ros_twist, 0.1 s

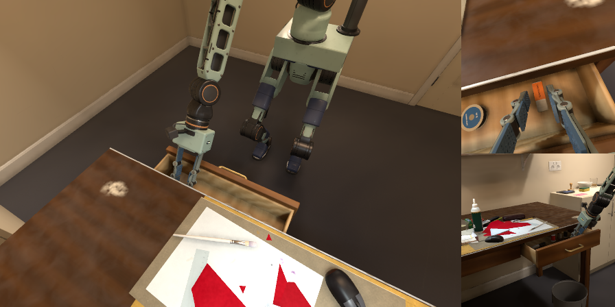R 726 -131 50, 58 0 -82, 0 -100 0, 35. Camera 974 160 638, -55 -29 -78, -47 89 0

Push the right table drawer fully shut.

twist: {linear: {x: -0.086, y: 0.007, z: 0.190}, angular: {x: 0.00, y: 0.00, z: 0.00}}
gripper: {position: 0.035}
